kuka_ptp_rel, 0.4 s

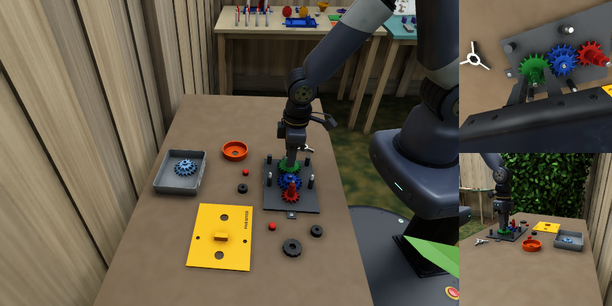R joints 9 37 108 0 35 5, 417 -60 57, 0 0 -100, 24 97 0, 32. Torso joints 449. Base. Camera 671 557 617, -10 -76 -64, -99 14 -2

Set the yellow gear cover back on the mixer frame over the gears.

PTP_REL {A1 -2.33, A2 -6.03, A3 -3.62, A4 -0.02, A5 9.65, A6 2.34}
GRIP(26.8)
